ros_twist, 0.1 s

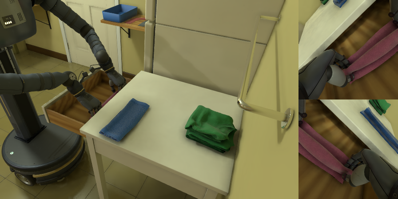R 535 -50 711, -2 0 -100, 100 4 -2, 15, tips 15 32 124, 21 62 125, 4 62 125, -12 62 121, -28 62 110. L 550 155 709, -2 0 -100, -98 19 2, 15, tips 16 -32 124, 21 -61 125, 4 -62 125, -12 -60 122, -28 -62 109. Base. Camera 1050 -684 1422, -27 74 -61, 93 36 4

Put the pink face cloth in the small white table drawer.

right_twist: {linear: {x: -0.011, y: 0.007, z: -0.001}, angular: {x: 0.05, y: -0.13, z: -0.01}}
right_gripper: {position: 0.023}
right_thumb: {thumb_x: 0.004, thumb_y: 0.009, thumb_z: 0.000}
right_index: {index_x: 0.010, index_y: 0.005, index_z: -0.001}
right_middle: {middle_x: 0.000, middle_y: 0.000, middle_z: 0.000}
right_ring: {ring_x: 0.005, ring_y: 0.009, ring_z: 0.000}
right_little: {little_x: 0.000, little_y: 0.015, little_z: 0.000}
left_twist: {linear: {x: -0.013, y: 0.001, z: -0.004}, angular: {x: 0.00, y: 0.00, z: 0.00}}
left_gripper: {position: 0.024}
left_thumb: {thumb_x: -0.004, thumb_y: 0.012, thumb_z: -0.003}
left_index: {index_x: 0.001, index_y: 0.009, index_z: -0.001}
left_middle: {middle_x: 0.000, middle_y: 0.000, middle_z: 0.000}
left_ring: {ring_x: 0.000, ring_y: 0.000, ring_z: 0.000}
left_little: {little_x: 0.001, little_y: -0.013, little_z: 0.000}
cmd_vel: {linear: {x: 0.000, y: 0.000}, angular: {z: 0.00}}
